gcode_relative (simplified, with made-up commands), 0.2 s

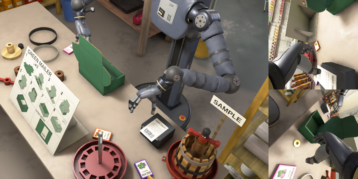R 514 -226 113, 32 -2 -95, -7 100 -5, 77, tips 14 1 125, 21 92 125, 4 92 126, -13 93 122, -27 93 108. L 537 349 135, 34 31 -89, -73 69 -4, 80, tips 15 1 124, 21 -94 125, 4 -94 125, -13 -94 122, -28 -96 107. Base. Camera 1146 917 1140, -47 -50 -73, -79 61 10

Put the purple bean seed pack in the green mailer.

T1 G91 G1 X2.2 Y-21.6 Z-10.3 A-0.4 B3.9 C1.4 S76.7
T2 G91 G1 X22.6 Y40.4 Z-3.3 A-0.5 B1.0 C6.0 S80.1
